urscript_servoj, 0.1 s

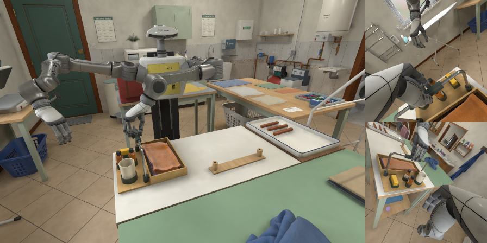R joints 74 95 -80 97 125 -49 -39, 601 -504 967, 0 0 -100, 70 71 0, 42, tips 14 22 134, 25 80 136, 7 80 136, -11 80 132. L joints 94 22 -77 81 98 -52 -4, 646 -182 974, -2 3 -100, -17 99 3, 16, tips 16 -39 136, 27 -71 137, 7 -71 137, -11 -40 112. Torso joints 661. Base. Camera 1399 -105 1344, -90 15 -41, 18 98 -3
servoj([1.2990, 1.6648, -1.3968, 1.6927, 2.1867, -0.8478, -0.6879]) # right
rq_move(151) # right
set_thumb([0.014, 0.022, 0.134]) # right
set_index([0.025, 0.080, 0.136]) # right
set_middle([0.007, 0.080, 0.136]) # right
set_ring([-0.011, 0.080, 0.132]) # right
servoj([1.6376, 0.3816, -1.3456, 1.4100, 1.7168, -0.9031, -0.0705]) # left
rq_move(216) # left
set_thumb([0.016, -0.039, 0.136]) # left
set_index([0.027, -0.071, 0.137]) # left
set_middle([0.007, -0.071, 0.137]) # left
set_ring([-0.011, -0.040, 0.112]) # left
set_torso([0.661])
set_base([0.000, 0.000, 0.0000])

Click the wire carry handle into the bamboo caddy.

set_middle([0.007, 0.079, 0.136]) # right
set_ring([-0.011, 0.080, 0.131]) # right
servoj([1.6340, 0.3800, -1.3478, 1.4094, 1.7132, -0.9002, -0.0704]) # left
rq_move(252) # left
set_thumb([0.023, -0.070, 0.123]) # left
set_index([0.025, -0.057, 0.133]) # left
set_middle([0.006, -0.057, 0.132]) # left
set_ring([-0.011, -0.039, 0.112]) # left
set_base([0.000, 0.000, -0.0004])
